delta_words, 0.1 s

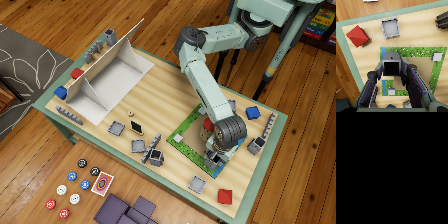R 170 870 283, 0 100 1, -76 0 65, 39. Base. Camera 985, 0 88 48, 100 0 0

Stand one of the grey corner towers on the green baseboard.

R left 1 down 5 close 11 B500500500
